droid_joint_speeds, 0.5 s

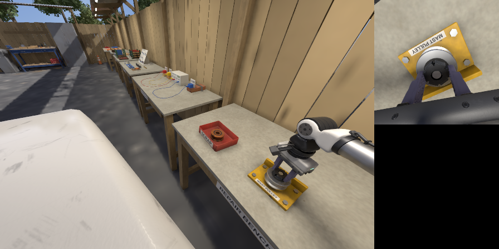R joints 58 108 -87 110 108 -87 83, 698 -10 91, 0 0 -100, 52 86 0, 44. Torso joints 590. Base. Camera 233 60 537, 58 56 -59, 69 -72 0

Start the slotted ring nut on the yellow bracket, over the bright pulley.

[0.00, 0.02, -0.02, 0.00, 0.02, 0.03, 1.94, 0.69, 0.001, 0.000, 0.000, 0.000]
